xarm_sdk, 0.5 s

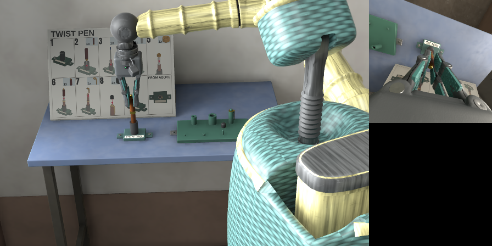R 763 157 139, 0 0 -100, 38 92 0, 11. Camera -835 635 1049, 79 -32 -52, -39 -92 -3
arm.set_servo_cartesian([762.7, 156.7, 138.7, 179.9, -0.3, 157.6])
arm.set_gripper_position(85)

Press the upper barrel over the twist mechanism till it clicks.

arm.set_servo_cartesian([762.7, 156.3, 143.9, 180.0, -0.3, 157.5])
arm.set_gripper_position(0)
